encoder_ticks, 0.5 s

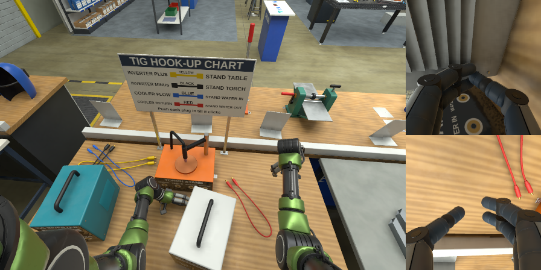R joints 2 22 81 -29 -85 -110, 638 -271 190, 6 15 -99, -32 94 12, 23, tips 0 -20 145, 12 19 147, -12 20 147. L joints 16 6 66 30 -79 -115, 466 143 61, 3 -94 -34, 5 34 -94, 0, tips 0 3 144, 12 -5 146, -12 -5 146. Torso joints 834. Base. Camera 113 13 978, 66 11 -74, 17 -99 0
2068,2299,2965,1718,1078,797,23,0,-20,145,12,19,147,-12,20,147,2232,2113,2801,2395,1147,745,0,0,3,144,12,-5,146,-12,-5,146,834,0,0,2048

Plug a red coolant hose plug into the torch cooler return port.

2071,2297,2967,1719,1079,795,23,0,-20,146,12,20,147,-12,20,147,2189,2086,2870,2398,1131,794,0,0,1,143,12,-3,145,-12,-2,145,834,0,0,2049
